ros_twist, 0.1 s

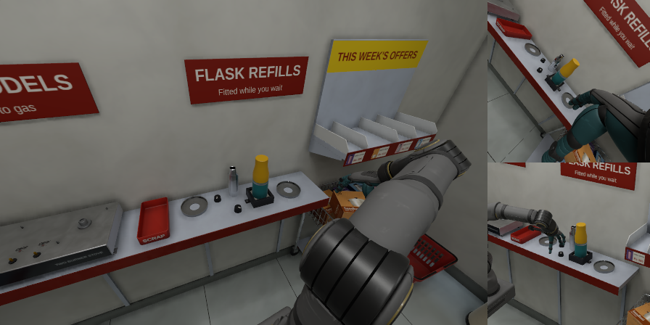R 232 -326 278, 0 0 -100, 100 0 0, 81, tips 13 -10 103, 18 89 104, 3 90 105. Base. Camera 15 121 653, 76 -37 -54, -44 -90 0

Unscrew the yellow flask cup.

twist: {linear: {x: 0.008, y: -0.005, z: -0.003}, angular: {x: 0.00, y: 0.00, z: 0.00}}
gripper: {position: 0.081}
thumb: {thumb_x: 0.000, thumb_y: 0.000, thumb_z: 0.000}
index: {index_x: 0.000, index_y: 0.000, index_z: 0.000}
middle: {middle_x: 0.000, middle_y: 0.000, middle_z: 0.000}
cmd_vel: {linear: {x: 0.142, y: -0.112}, angular: {z: -0.07}}
